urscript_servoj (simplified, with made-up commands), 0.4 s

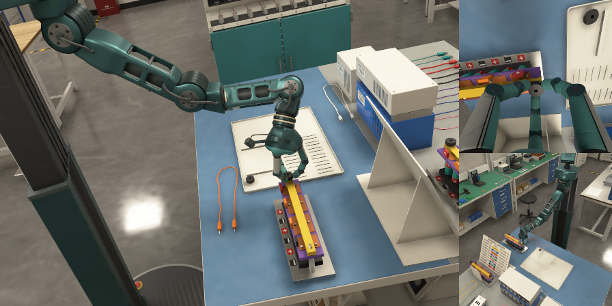R joints 22 45 46 -37 -109 -68, 516 -244 122, 0 -1 -100, 78 63 0, 23, tips 0 -19 152, 18 10 152, -17 10 152. Torso joints 784. Base. Camera 202 -1139 880, 15 81 -57, 94 -29 -18
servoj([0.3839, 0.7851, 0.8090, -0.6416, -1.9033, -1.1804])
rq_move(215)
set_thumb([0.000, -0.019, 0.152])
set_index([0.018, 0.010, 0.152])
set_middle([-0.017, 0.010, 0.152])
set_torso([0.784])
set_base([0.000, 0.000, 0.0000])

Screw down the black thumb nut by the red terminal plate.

servoj([0.3733, 0.6895, 1.0008, -0.6952, -1.7929, -1.4820])
rq_move(203)
set_thumb([0.000, -0.023, 0.152])
set_index([0.022, 0.012, 0.152])
set_middle([-0.021, 0.012, 0.152])
